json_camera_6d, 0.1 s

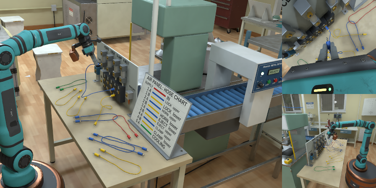R -283 -196 1955, 35 83 43, 5 44 -89, 12. Camera 984, 5 -90 -44
{"arm": {"position": [-0.283, -0.196, 1.955], "rotation": [0.934, -0.340, -0.112, 0.054, 0.443, -0.895], "gripper": 0.012}}

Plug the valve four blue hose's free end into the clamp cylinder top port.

{"arm": {"position": [-0.248, -0.201, 1.960], "rotation": [0.852, -0.495, 0.170, 0.407, 0.423, -0.809], "gripper": 0.000}}
